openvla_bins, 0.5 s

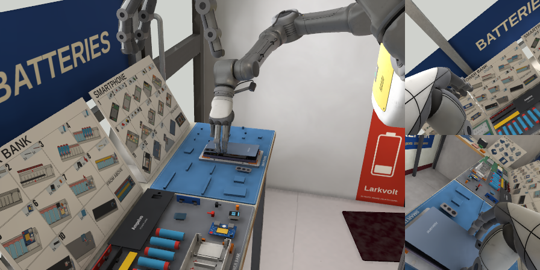R 71 27 1231, 3 91 42, -28 41 -87, 59, tips 13 14 134, 26 88 135, 7 91 136, -11 45 62. L -37 -126 540, 1 90 43, 96 11 -25, 104, tips 9 10 133, 25 -112 135, 6 -113 135, -11 -113 131. Base. Camera 1464, -1 -90 -43

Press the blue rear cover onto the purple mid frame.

128 133 130 128 125 126 108 128 128 128 128 128 128 128 128 128 128 128 128 128 128 128 128 128 128 255 128 128 128 128 128 128 128 128 128 128 128 128 128 128 128
